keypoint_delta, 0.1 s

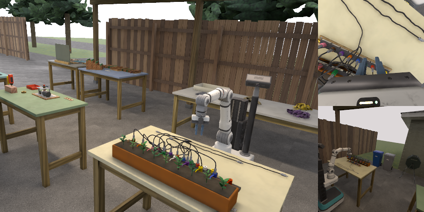R 303 617 1464, 0 100 -3, 100 0 -8, 25. Base. Camera 816, 2 29 96, 100 -6 0

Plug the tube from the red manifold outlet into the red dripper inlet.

R481510531500498530500499540
